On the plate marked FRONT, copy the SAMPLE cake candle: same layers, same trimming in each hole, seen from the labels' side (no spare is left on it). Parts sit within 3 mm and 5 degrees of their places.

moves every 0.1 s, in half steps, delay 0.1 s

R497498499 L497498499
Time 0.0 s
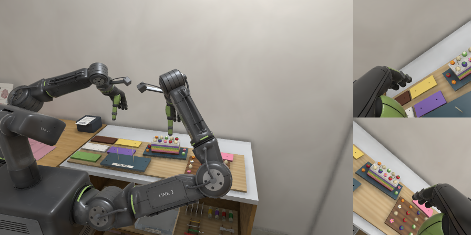C525 R500595429499600499516501599096t515488623i521606624m504606625r487607622l472604602e527598361 L439598468501600500483500401096t515512623i521394624m504394625r487393622l472396602e361573436

Rm500498500
Ri498500500m500481499r500489501l500498501
Ri496500500m500456485r500458494l502476507
Ri495500500m502444462r502436467l506446496
Rm502457456r503448447l507438468
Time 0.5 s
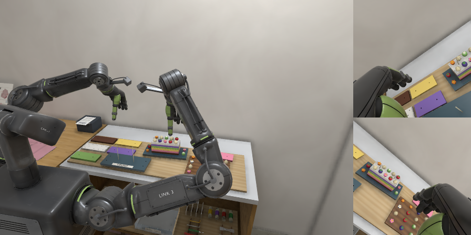C525 R500595429499600499516501599087t515488623i518605624m504574618r487579621l473591608e527598361 L439598468501600500483500401096t515512623i521394624m504394625r487393622l472396602e361573436

Ri498500500m502481468r502476454l504461454
Rm501495486r501496475l502487462
Rm500499493r500500493l500501484
Rm500500495l501500495
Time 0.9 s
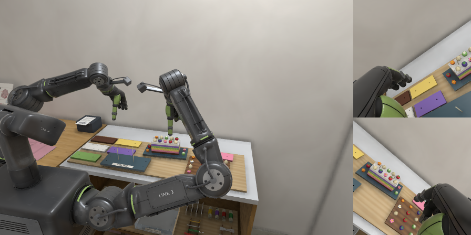C525 R500595429499600499516501599071t515488623i516605624m506544579r490540569l478539563e527598361 L439598468501600500483500401096t515512623i521394624m504394625r487393622l472396602e361573436

Rr500500498
Rl500500498 Li501500500r500511501l500502501
Li502500500m501500500r500542494l502524507
Rl500500499 Lm502500500r502564467l506554496
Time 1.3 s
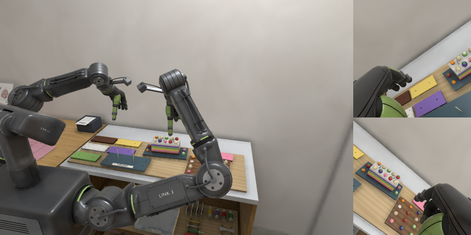C525 R500595429499600499516501599072t515488623i516605624m506544574r490540566l478539560e527598361 L439598468501600500483500401096t515512623i522394624m504394625r487399622l472397603e361573436

Li502500500r503553447l507562468
Lr502525453l504539454
Ll501512464
Ll501500483
